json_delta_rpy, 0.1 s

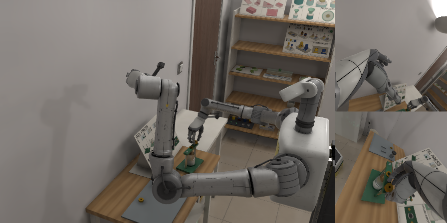R 629 -519 155, 0 -1 -100, 41 91 0, 33, tips 15 27 134, 26 75 135, 7 75 135, -11 43 71. L 652 108 767, -4 -89 -45, -98 13 -16, 104, tips 9 10 133, 25 -112 135, 7 -113 135, -11 -113 131. Base. Camera 101 1242 1252, 34 -83 -44, -92 -39 3

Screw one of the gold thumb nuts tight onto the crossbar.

{"right": {"position": {"x": -0.7, "y": 0.5, "z": -0.3}, "rotation": {"roll": 0.4, "pitch": 0.3, "yaw": 12.4}}}
